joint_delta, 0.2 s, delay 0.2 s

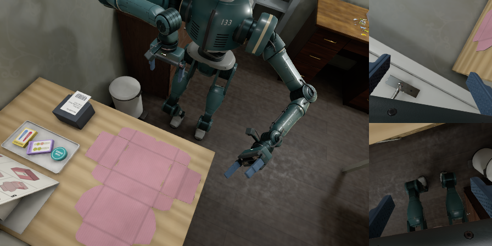R joints 112 25 -89 98 -68 97 -105, 412 -60 1076, 0 0 -100, 0 -100 0, 110. L joints 37 62 -41 92 2 3 -5, 636 332 1014, 92 -39 3, -10 -30 -95, 110. Torso joints 352. Base. Camera 900 179 1632, -49 -12 -86, -43 90 12

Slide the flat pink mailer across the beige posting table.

R500500500500500500500500 L632409368453115625493500 B500500500
